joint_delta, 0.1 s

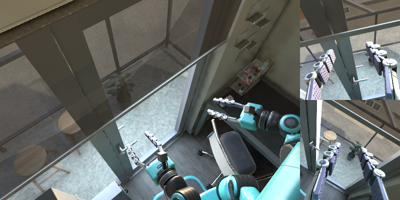R joints 32 -44 52 60 60 96, 335 -143 1369, 82 37 -44, 48 -87 15, 43. L joints -8 -50 53 -35 22 -141, 358 189 1370, 95 9 -31, 10 -99 4, 68. Torso joints 78. Camera 117 274 2088, 45 -25 -86, -50 -87 -1

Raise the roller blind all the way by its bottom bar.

R428482538564420410487 L507499639245501737468
